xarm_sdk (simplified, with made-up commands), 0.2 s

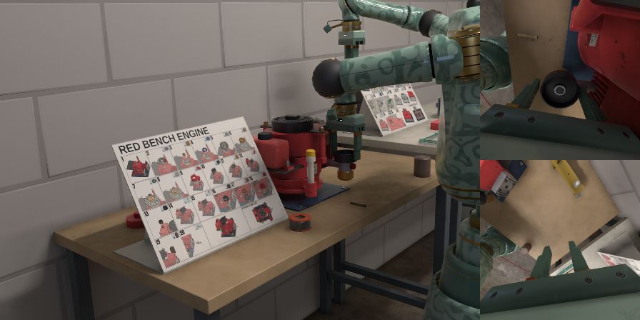R 469 -397 1112, 0 0 -100, 64 -77 0, 34. L 413 -46 880, 0 -1 -100, 90 -44 0, 76. Base. Camera 66 1514 1263, 39 -89 -24, -92 -39 -5
right.set_servo_cartesian([469.5, -396.6, 1111.5, -179.8, 0.1, 40.0])
right.set_gripper_position(265)
left.set_servo_cartesian([413.3, -45.6, 880.3, -180.0, 0.5, 64.1])
left.set_gripper_position(586)
base.move(0.0, 0.0, 0.0)

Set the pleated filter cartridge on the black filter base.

right.set_servo_cartesian([469.3, -396.7, 1111.5, -179.8, 0.1, 40.0])
left.set_servo_cartesian([413.8, -45.8, 892.8, -180.1, 0.5, 64.1])
left.set_gripper_position(633)
base.move(-0.1, 0.1, 0.0)
